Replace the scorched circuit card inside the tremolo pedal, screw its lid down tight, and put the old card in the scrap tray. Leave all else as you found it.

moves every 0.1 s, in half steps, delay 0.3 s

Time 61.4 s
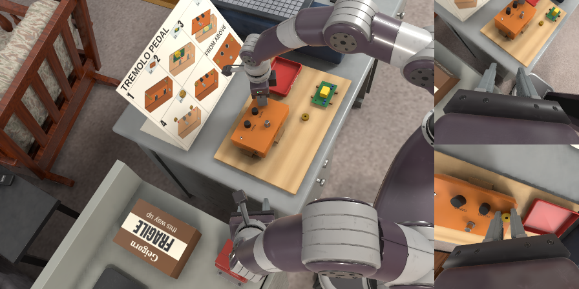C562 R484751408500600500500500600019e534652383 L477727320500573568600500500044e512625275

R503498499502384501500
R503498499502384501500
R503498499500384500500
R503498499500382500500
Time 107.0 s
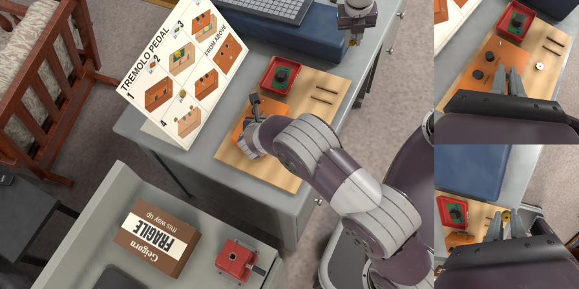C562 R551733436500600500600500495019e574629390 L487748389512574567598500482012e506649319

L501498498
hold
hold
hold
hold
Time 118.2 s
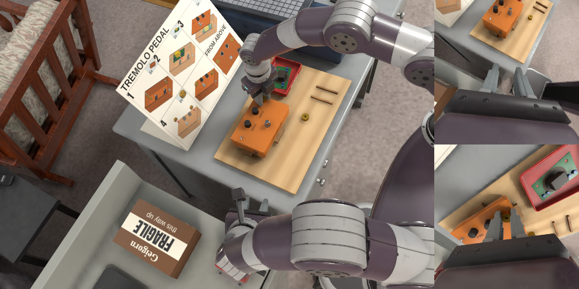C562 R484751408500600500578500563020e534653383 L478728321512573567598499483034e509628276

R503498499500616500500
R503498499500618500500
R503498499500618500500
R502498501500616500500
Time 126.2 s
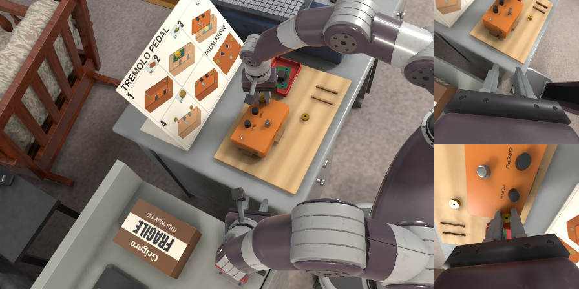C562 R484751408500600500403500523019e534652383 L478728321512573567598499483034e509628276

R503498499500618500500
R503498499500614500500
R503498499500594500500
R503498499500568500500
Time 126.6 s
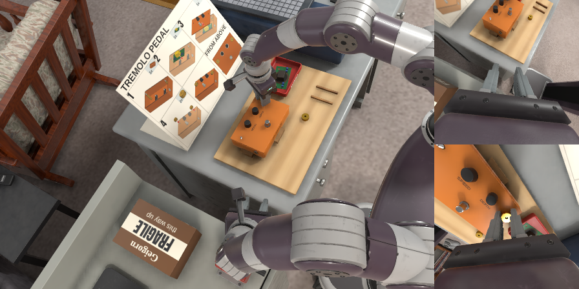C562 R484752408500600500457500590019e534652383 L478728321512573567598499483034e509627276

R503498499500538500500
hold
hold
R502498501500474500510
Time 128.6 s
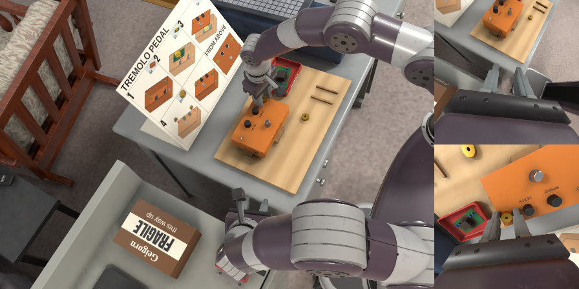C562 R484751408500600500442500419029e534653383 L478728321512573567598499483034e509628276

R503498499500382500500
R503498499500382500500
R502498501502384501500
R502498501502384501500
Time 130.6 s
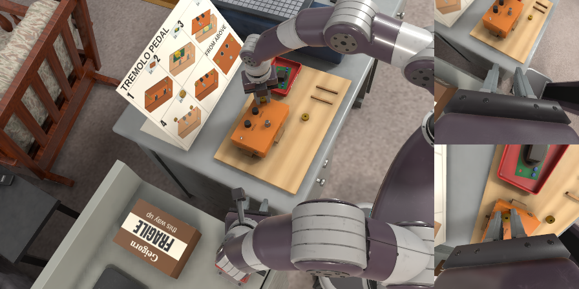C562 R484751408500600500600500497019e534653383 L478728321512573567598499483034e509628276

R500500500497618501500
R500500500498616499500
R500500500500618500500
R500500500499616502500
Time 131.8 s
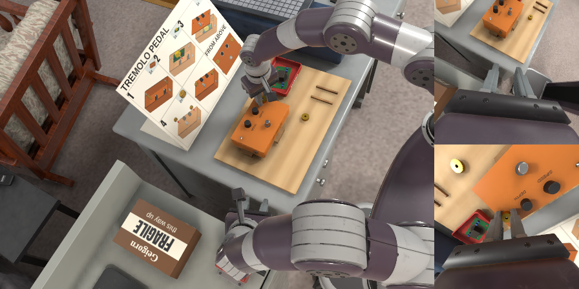C562 R484752407501600500410501457019e534653383 L478728321512573567598499483034e509628276

R502500501499618502500
R502500501499616502500
R502500501499616502500
R502500501500618500500
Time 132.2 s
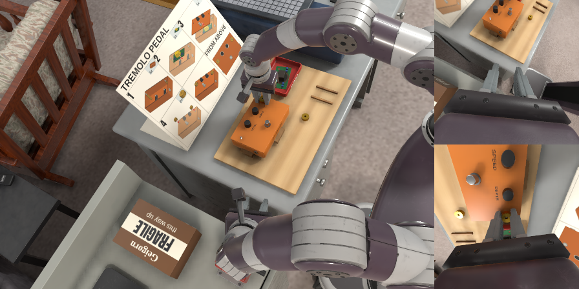C562 R484752407501600500410501544019e534653383 L478728321512573567598500483034e509628276

R502500501500614500500
R502500501500594500500
R502498501500570500500
R502498501500538500500
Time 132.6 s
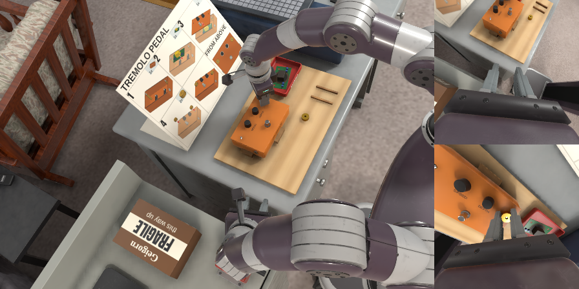C562 R484752408500600500478500598019e534653383 L478728321512573567598499483034e509628276

R502498501500512500500
hold
hold
R503498499500460500510
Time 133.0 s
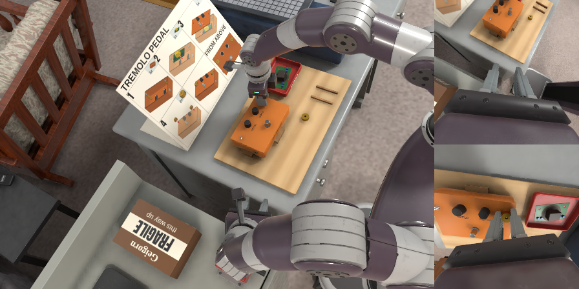C562 R484752408500600500521500598019e534653383 L478728321512573567598499483034e509628276

R503498499500420500500
R503500499500398500500
R502500501500388500500
R502498501500384500500
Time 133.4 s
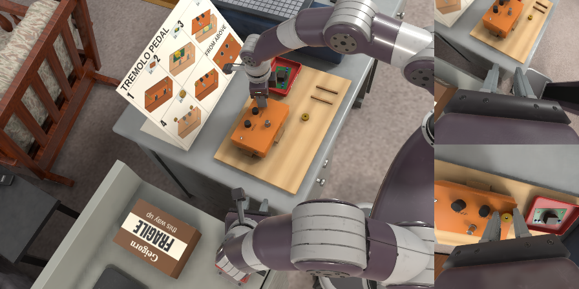C562 R484752408500600500501500600029e534653383 L478728321512573567598499483034e509628276

R501498498500384500500
R501498498499382502500
R503498499499382502500
R502498501502384501500
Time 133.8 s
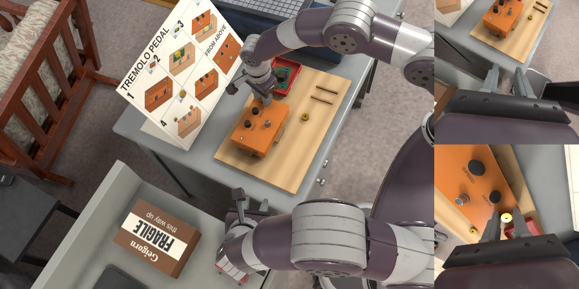C562 R484752408500600500426500567029e534653383 L478728321512573567598499483034e509628276

R502498501502384501500
R503498499500382500500
R503498499501382498500
R502498501501384498500
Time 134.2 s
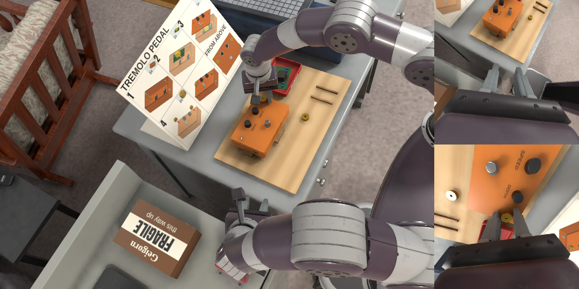C562 R484752408500600500401500484029e534653383 L478728321512573567598499483034e509628276

R502498501500384500500
R502498501500382500500
R503498499502384501500
R501498498502384501500
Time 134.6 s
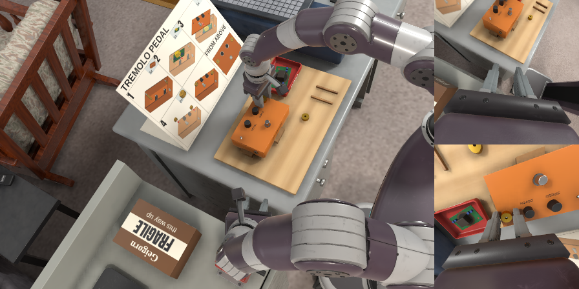C562 R484752408501600500451500413029e534653383 L478728321512573567598499483034e509628276

R503498499500382500500
R502500501500384500500
R502500501500382500500
R502498501502382501500
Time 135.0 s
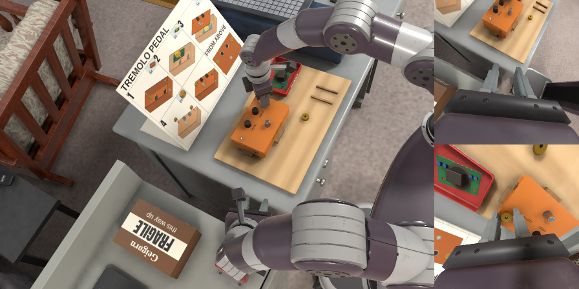C562 R484752407500600500537500407029e534653383 L478728321512573567598499483034e509628276

R502498501502392501471
R503498499500434500500
R501498498500478500500
hold
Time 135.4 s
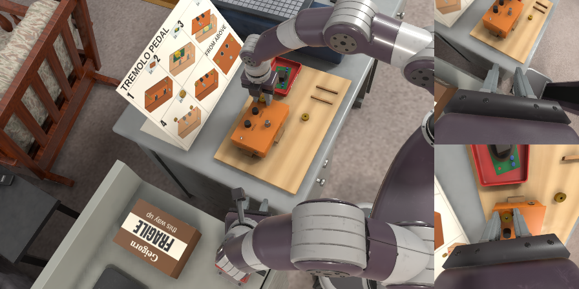C562 R484752408500600500595500470029e534653383 L478728321512573567598499483034e509628276

hold
R501498498499500502500
hold
hold
R501498498500522500500
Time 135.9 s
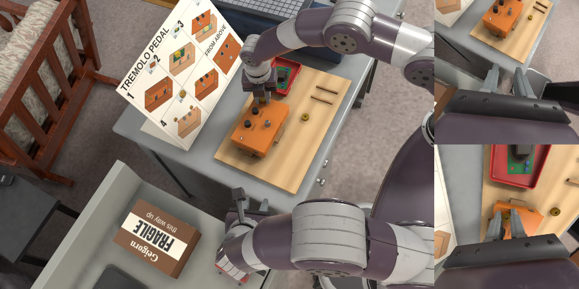C562 R484752408500600500599500489020e534653383 L478728321512573567598499483034e509628276

R501498498500546500500
R501498498500574500500
R501498498500598500500
R501498498499608502500
R501498498499610502500
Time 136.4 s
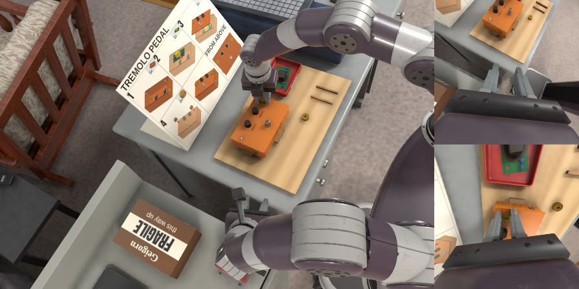C562 R484752408500600500596500473020e534653383 L478728321512573567598500483034e509628276

R501498498500612500500
R501498498500612500500
R501498498499610502500
R501498498499610502500
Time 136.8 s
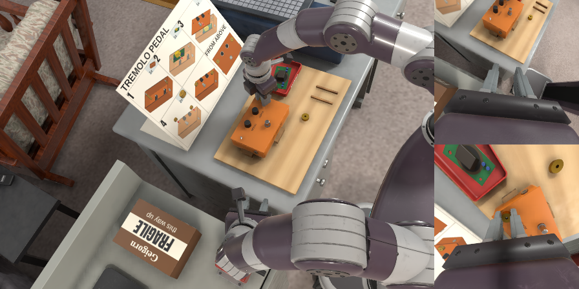C562 R484752408500600500550500413019e534653383 L478728321512573567598499483034e509628276

R500498500497608501500
R500498500497610501500
R500498500499608502500
R500498500499604502500
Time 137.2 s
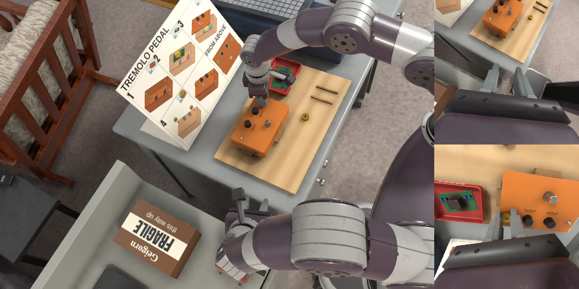C562 R484752408500600500469501405019e534653383 L478728321512573567598499483034e509628276

R500498500499582502500
R500498500499558502500
R500498500499548502500
R502498501499546502500
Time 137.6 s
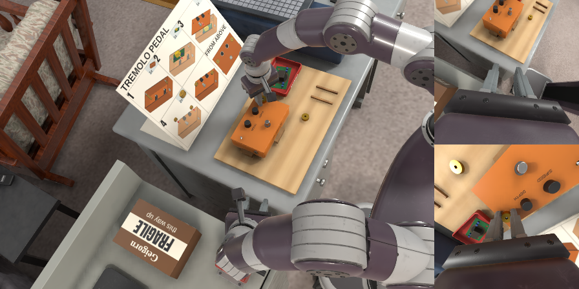C562 R484752407501600500409500458019e534653383 L478728321512573567598499483034e509628276

R502498501499544502500
R502498501499546502500
R502498501500546500500
R502498501500544500500
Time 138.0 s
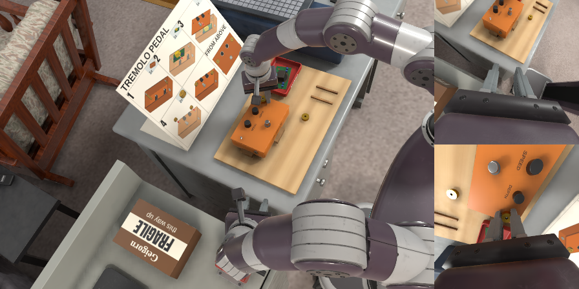C562 R484752407500600500400500497019e534653383 L478728321512573567598499483034e509628276

R502498501500534500500
R502498501500524500500
R502498501500490500500
hold
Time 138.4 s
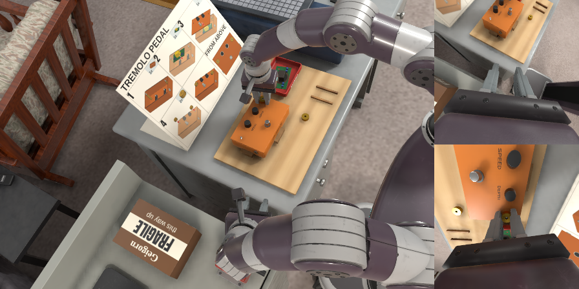C562 R484752407500600500405500530019e534653383 L478728321512573567598499483034e509628276

hold
hold
hold
R503498499500498500512
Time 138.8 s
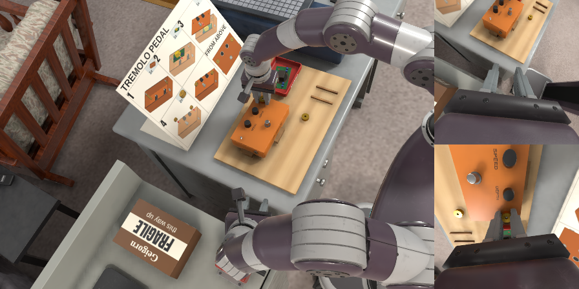C562 R484752408500600500405500532020e534653383 L478728321512573567598499483034e509628276

hold
hold
hold
R502488501
R503468499
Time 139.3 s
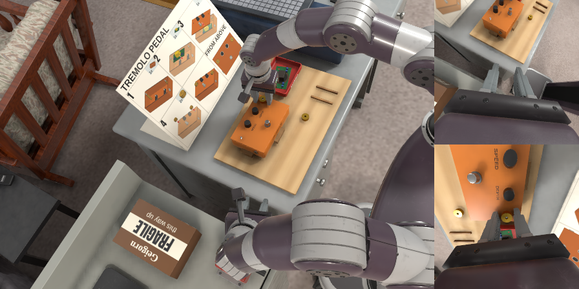C562 R484752408500600500405501531031e534653383 L478728321512573567598499483034e509628276

R520460490500486500500
R553466477500462500500
R580478467500436500500
R592490463500416500500
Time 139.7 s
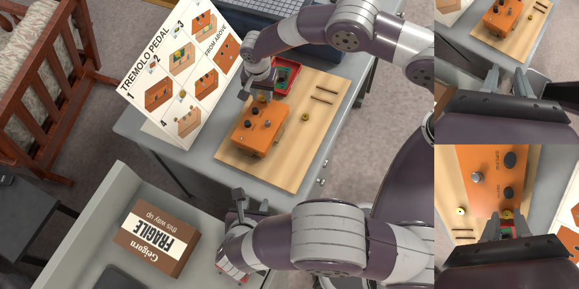C562 R485748407500600500404500529031e535651383 L477728321512573567598499483034e509628276

R592500463500404500500
R587508466501400498500
R570522472501400498503
R545540482499400497500
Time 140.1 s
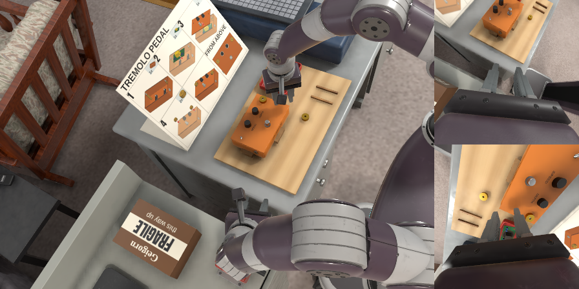C562 R501744400499600500403499478031e545639378 L478728321512573567598499483034e509628276

R522548491499408497503
R510544497501426498500
R504530499500450500500
R503512499500478500500
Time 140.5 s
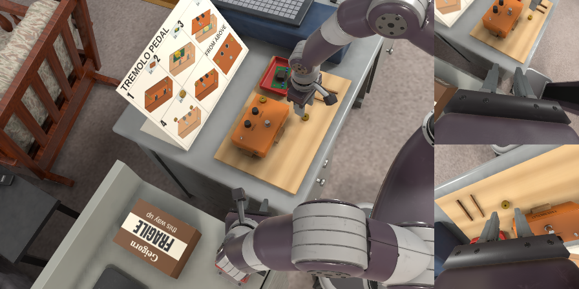C562 R514751395500600499445499417036e551636376 L478728321512573567598499483034e509628276

hold
hold
hold
hold
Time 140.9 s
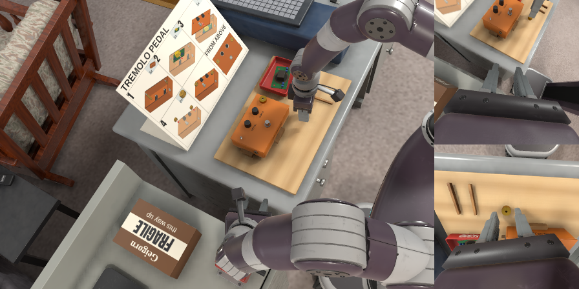C562 R514756395500600499473499404036e548640378 L478728321512573567598499483034e509628276

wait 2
R503512499
R502528501500500500496
R502532501
R502526501
R503514499
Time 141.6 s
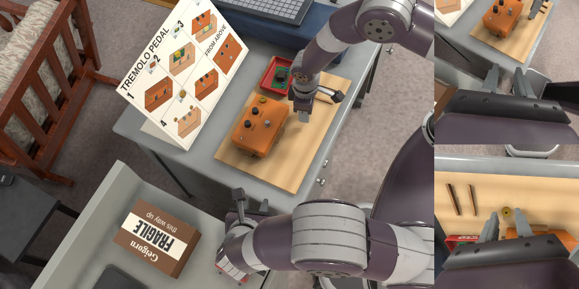C562 R514758395501600499472500404036e547641378 L478728321512573567598500483034e509628276

hold
hold
R502498501500500500468
hold
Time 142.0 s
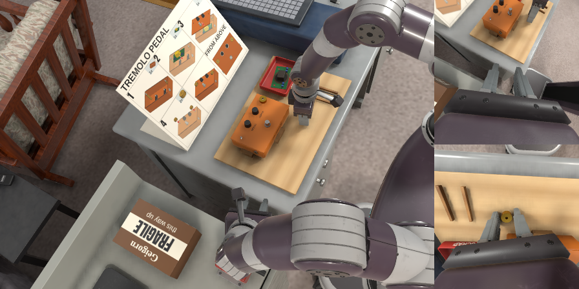C562 R514763395501600499472499404032e544645379 L478728321512573567598499483034e509628276

hold
hold
hold
hold
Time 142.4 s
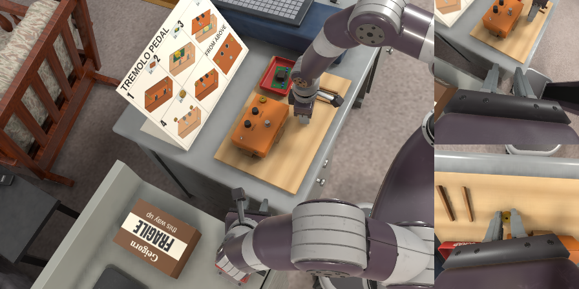C562 R514763395501600499472499404020e544645379 L478728321512573567598499483034e509628276

R500476500501498503500
R500450500501492503500
R501428498500470500500
R493416495501446498500
R471424487501422498500
R446444478499406497500
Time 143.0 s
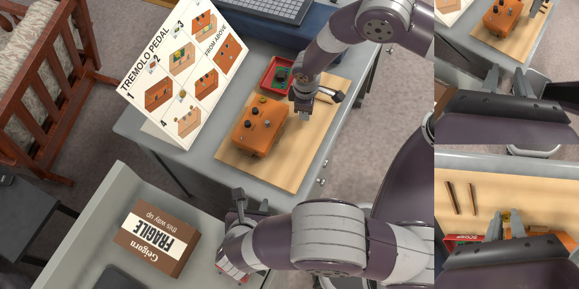C562 R514756395499600500478500403020e547641378 L478728321512573567598499483034e509628276

R427466472498396499500
R416484468499394502500
R410492465499394502500
R409496463499392502500
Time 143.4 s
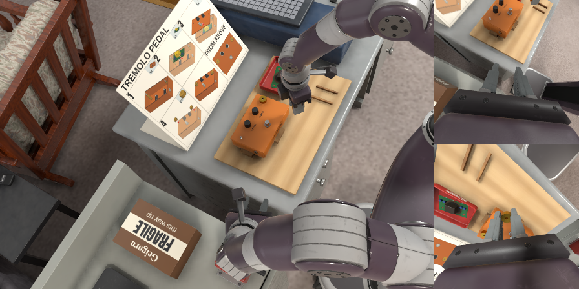C562 R506742392501600500539500408020e550634373 L478728321512573567598500483034e509628276

R409500463499392502500
R410500465501394503500
R420502469499402504500
R431504473499410504500
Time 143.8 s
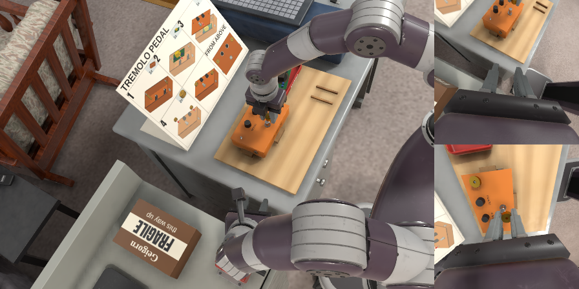C562 R486740384502600500594498466020e540640370 L478728321512573567598500483034e509628276

R451506482499428504500e464526493 Le500500500
R470506489501450503500
R487504495501474503500
hold
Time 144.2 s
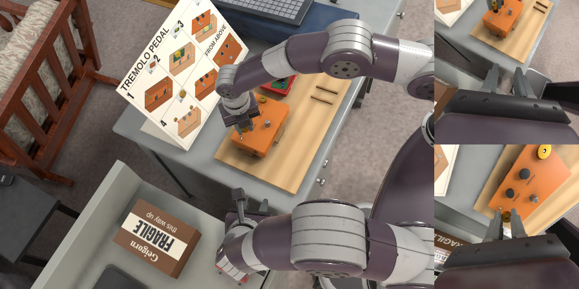C562 R469741378501600500593499536020e529650367 L477728321512573567598499483034e509627276

hold
hold
hold
hold
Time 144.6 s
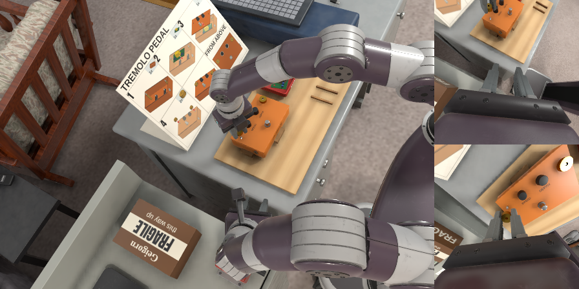C562 R466742377500600500586500551020e526652366 L478728321512573567598499483034e509628276

hold
R503516503
R502534505
R502534505
R504524501
R503514499
R503510499
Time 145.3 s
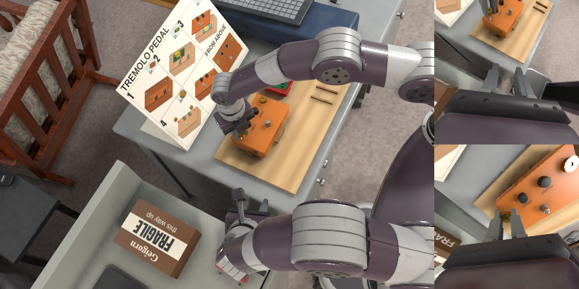C562 R466747378501600500586499551020e525654367 L478728321512573567598499483034e509628276

R502508501
R502508501
hold
hold
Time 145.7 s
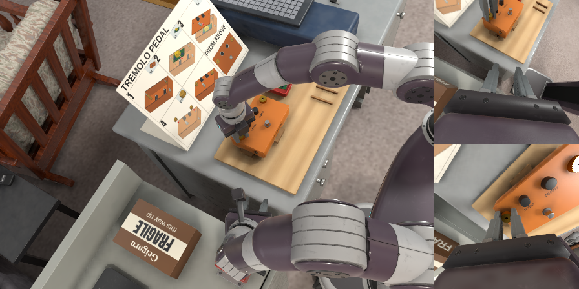C562 R466750378500600500586500551020e524656367 L478728321512573567598499483034e509628276

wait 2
R504500501500550500500e495496502 Le502500501
R504500501500600500500
R504500501498616499500
R504500501498616499500
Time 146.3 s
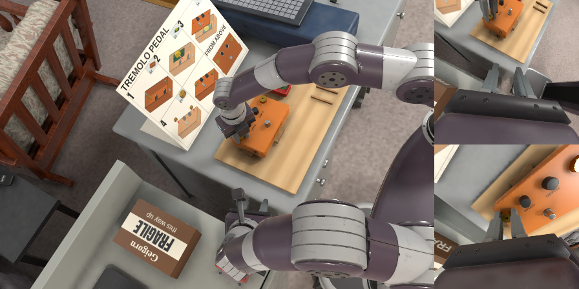C562 R466751378500600500586500551020e524657367 L478728321512573567598499483034e509628276

R504500501500618500500
R504500501500616500500
R504500499500616500500
R503500499500618500500
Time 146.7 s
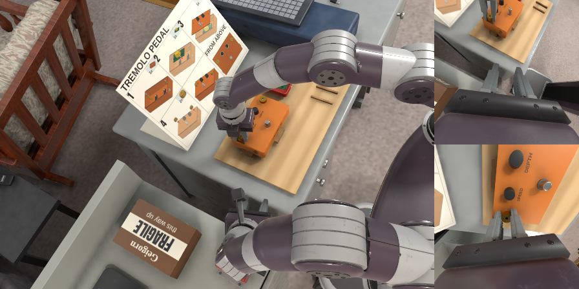C562 R466751378500600500596500472020e524656367 L478728321512573567598499483034e509628276

R503500499498618499500
R503500499497618501500
R503500499497616501500
R503500499498618499500
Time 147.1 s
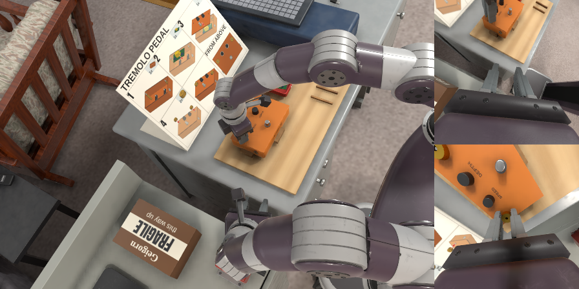C562 R467751378500600500539500408020e524656367 L478728321512573567598499483034e509628276

R502500501498618499500
R502500501498616499500
R502500501500618500500
R502500501499616502500
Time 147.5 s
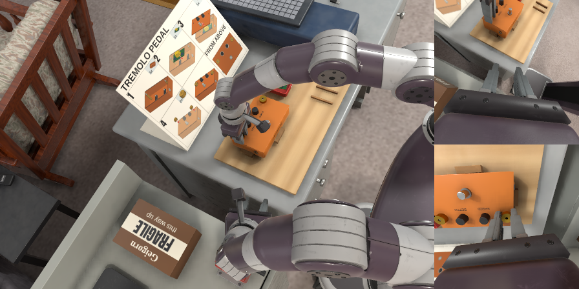C562 R467751377500600500452500412020e524656367 L478728321512573567598499483034e509628276

R502500501499616502500
R502500501498618499500
R502500501498618499500
R502500501499618502500
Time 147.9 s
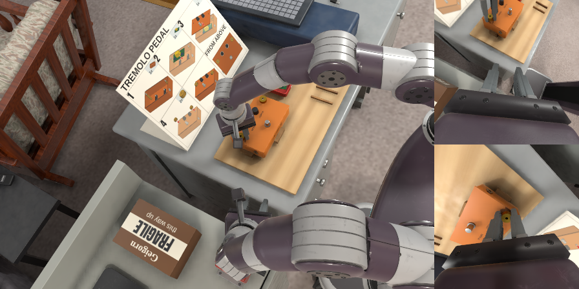C562 R466751377500600500402500482020e524656367 L478728321512573567598499483034e509628276

R502500501500616500500
R501500503500612500500
R501500503500598500500
R502500501500574500500
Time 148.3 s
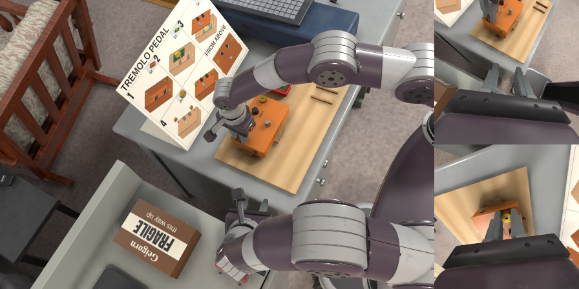C562 R466751377500600500425500566020e524656367 L478728321512573567598499483034e509628276

R502500501500542500500
hold
hold
hold
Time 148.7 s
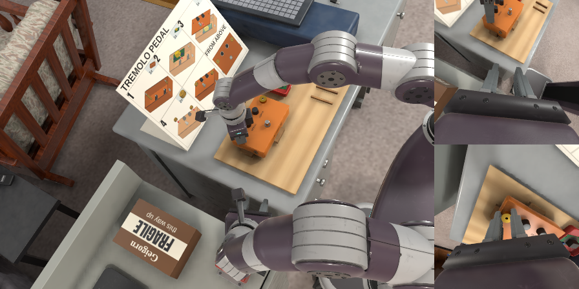C562 R466751378500600500487500599020e524656367 L478728321512573567598499483034e509628276

R502498501500472500510
R504498501500442500500
R502496501500414500500
R502496501499392502500
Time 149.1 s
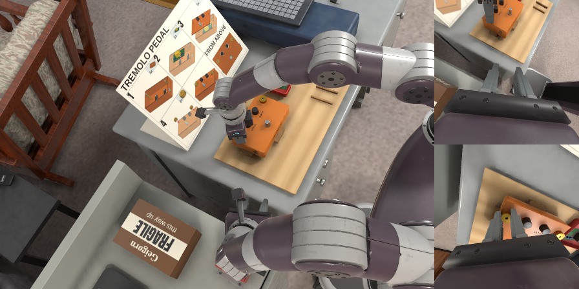C562 R466751378500600500494500600020e523656367 L478728321512573567598499483034e509628276

R502498501499384502500
R502498501502384501500
R502498501502384501500
R503498499500382500500
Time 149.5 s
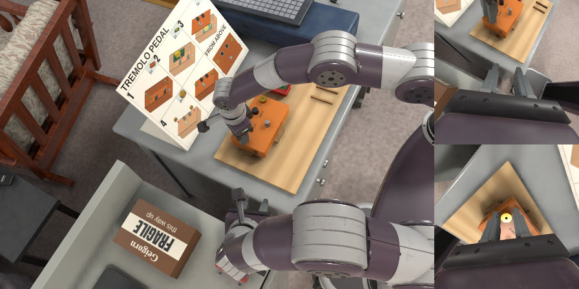C562 R466751378500600500437500578030e524656367 L478728321512573567598499483034e509628276

R503498499500382500500
R502498501500382500500
R502498501500384500500
R502498501500384500500
